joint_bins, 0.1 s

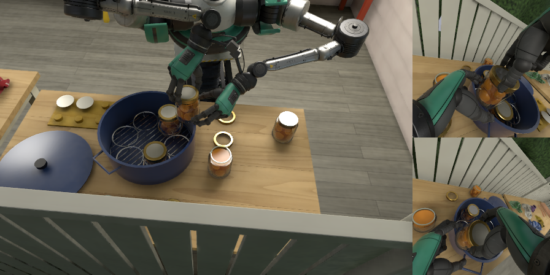R joints 151 37 -104 126 98 -108 135, 438 -127 242, 0 1 -100, 58 -81 -1, 66, tips 15 7 125, 24 86 126, 6 88 126, -10 43 56, -22 42 51. L joints 110 48 -100 132 39 -27 121, 437 -94 170, -23 -82 -53, -97 26 1, 87, tips 15 4 124, 23 -98 126, 7 -98 125, -10 -40 66, -22 -39 60. Torso joints 102. Base. Camera 1051 -174 854, -58 10 -81, 15 99 2

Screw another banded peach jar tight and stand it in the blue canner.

130 146 123 132 113 140 95 133 128 128 128 128 128 128 128 128 128 128 128 128 128 128 128 148 133 112 129 152 138 106 229 128 128 128 128 128 128 128 128 128 128 128 128 128 128 128 128 128 128 128
